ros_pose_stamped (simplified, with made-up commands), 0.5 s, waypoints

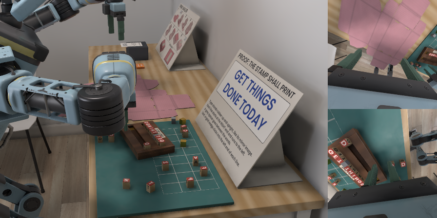R 395 -243 71, 2 -1 -100, -95 30 -2, 29. L 519 137 273, 0 0 -100, 0 -100 0, 110. Base. Camera 74 -1271 620, 38 83 -41, 91 -42 1
right_pose: {position: {x: 0.3953, y: -0.2425, z: 0.0714}, orientation: {x: -0.592, y: 0.806, z: -0.010, w: 0.006}}
right_gripper: {position: 0.0285}
left_pose: {position: {x: 0.5193, y: 0.1368, z: 0.2729}, orientation: {x: -1.000, y: 0.000, z: 0.000, w: 0.000}}
left_gripper: {position: 0.1100}
base: {forward: 0.0000, left: 0.0000, turn_left: 0.000}

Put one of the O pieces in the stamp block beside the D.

right_pose: {position: {x: 0.3774, y: -0.2107, z: 0.0554}, orientation: {x: -0.551, y: 0.835, z: -0.007, w: 0.005}}
left_pose: {position: {x: 0.5194, y: 0.1367, z: 0.2726}, orientation: {x: -1.000, y: 0.000, z: 0.000, w: 0.001}}
base: {forward: -0.0001, left: -0.0004, turn_left: 0.000}
